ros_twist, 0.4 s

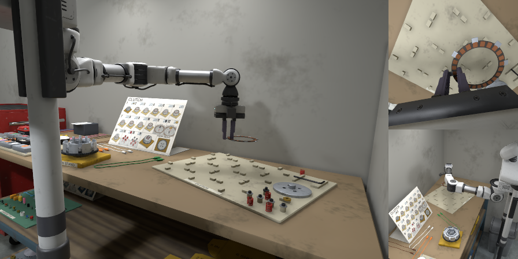R 733 -316 140, 1 0 -100, 48 -88 1, 18. Base. Camera -174 -592 299, 90 42 -14, 43 -90 4

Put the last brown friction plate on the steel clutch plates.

twist: {linear: {x: -0.074, y: 0.222, z: 0.001}, angular: {x: 0.01, y: 0.01, z: 0.13}}
gripper: {position: 0.009}
cmd_vel: {linear: {x: 0.000, y: 0.000}, angular: {z: 0.000}}
